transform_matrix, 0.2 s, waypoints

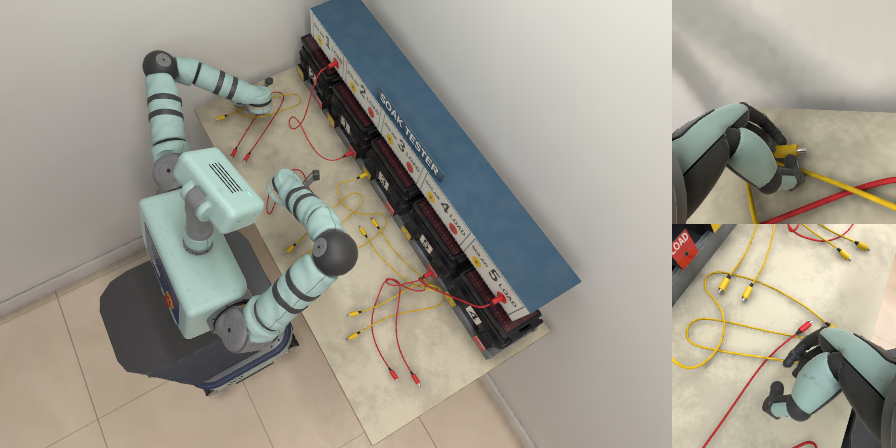R 425 35 100, 38 50 -78, -9 -82 -57, 12, tips 14 22 90, 14 57 91, 5 36 62. L 428 524 1, 27 28 -92, 72 -70 0, 8, tips 15 -25 91, 15 -53 92, 6 -36 62. Base. Camera 207 -456 1265, 20 32 -93, 87 -49 2
right matrix: 0.922 -0.092 0.377 0.425 -0.286 -0.816 0.503 0.035 0.261 -0.571 -0.778 0.100; gripper: 0.012; thumb: 0.014 0.022 0.090; index: 0.014 0.057 0.091; middle: 0.005 0.036 0.062
left matrix: 0.640 0.717 0.274 0.428 0.662 -0.697 0.276 0.524 0.389 0.005 -0.921 0.001; gripper: 0.008; thumb: 0.015 -0.025 0.091; index: 0.015 -0.053 0.092; middle: 0.006 -0.036 0.062
base: 0.000 0.000 0.000

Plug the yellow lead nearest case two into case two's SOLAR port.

right matrix: 0.923 -0.083 0.376 0.425 -0.281 -0.815 0.508 0.034 0.264 -0.574 -0.775 0.100; gripper: 0.014; thumb: 0.014 0.021 0.090
left matrix: 0.637 0.722 0.270 0.428 0.666 -0.691 0.281 0.524 0.389 0.001 -0.921 0.001; gripper: 0.009; thumb: 0.014 -0.021 0.090; index: 0.015 -0.048 0.092
